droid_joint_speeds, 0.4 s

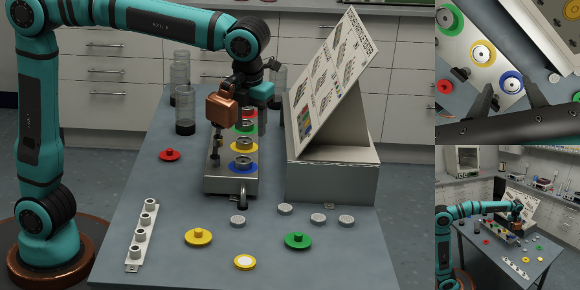R joints -14 0 96 8 83 102, 638 174 155, -1 14 -99, 100 1 0, 54. Base. Camera 1331 -956 753, -51 74 -44, 81 58 2

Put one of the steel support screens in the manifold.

[0.27, 0.23, -0.14, 0.15, -0.21, 0.32, 0.51, 0.000, 0.000, 0.000]
